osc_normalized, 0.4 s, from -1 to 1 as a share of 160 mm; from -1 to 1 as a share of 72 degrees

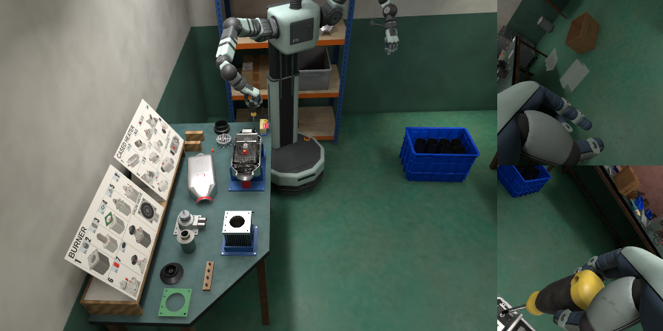R 518 -457 1115, 1 -2 -100, 42 91 -2, 22, tips 12 20 104, 20 58 106, 6 52 104, -8 36 47. L 455 328 1151, -1 1 -100, -95 30 1, 5, tips 13 -26 104, 13 -52 106, 5 -36 63, -9 -34 56. Base. Camera 1854 -951 2060, -70 23 -68, 38 92 -7

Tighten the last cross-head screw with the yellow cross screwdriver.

[0.015, -0.008, -0.018, 0.000, 0.000, 0.000, 0.82, 0.000, 0.000, 0.000, 0.000, 0.000, 0.000, 0.000, 0.000, 0.000, 0.000, 0.000, 0.000, 0.000, 0.000, 0.000, 0.000, 0.000, 0.000, 0.87, 0.000, 0.000, 0.000, 0.000, 0.000, 0.000, 0.000, 0.000, 0.000, 0.000, 0.000, 0.000, 0.000, 0.000, 0.000]
